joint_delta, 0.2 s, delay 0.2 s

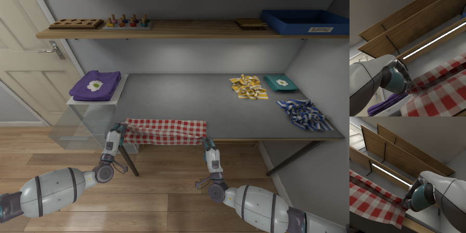R joints 28 46 -69 102 -99 -74 130, 565 -173 828, 97 7 -22, 22 1 98, 0, tips 21 49 154, 30 59 154, 9 62 155. L joints 35 60 -69 104 -85 -62 137, 631 293 847, 91 -10 -41, -41 3 -91, 0, tips 25 -58 151, 30 -75 153, 6 -64 154. Torso joints 524. Base. Head 0 49. Camera 161 0 1495, 66 0 -75, 0 -100 0

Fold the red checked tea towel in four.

R500496499488482487511530t501481499i500523501m497521499 L496502500501486488506532t497528502i500491502m500479500 B500500500 E499500
